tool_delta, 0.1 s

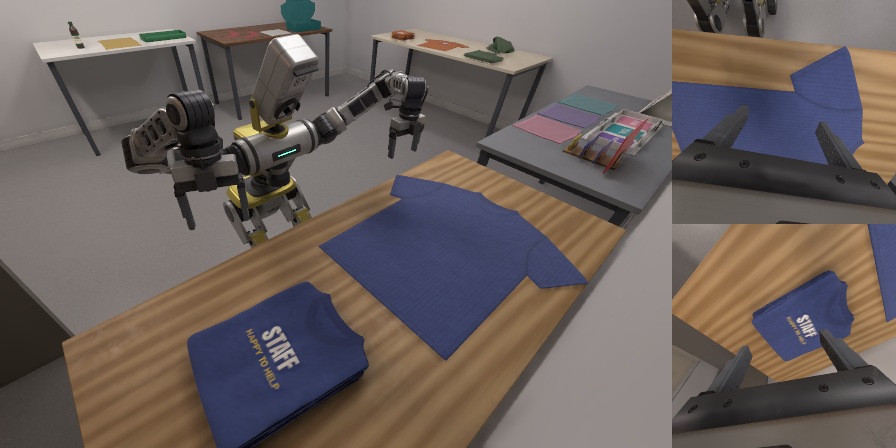R -227 418 495, 7 98 -20, 96 -1 28, 95. L 243 523 996, 0 100 0, 85 0 53, 94. Base. Camera 1540, 1 65 76, 100 -2 0

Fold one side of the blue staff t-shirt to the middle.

R522540506501503512495 L514517505500500510496 B500500500
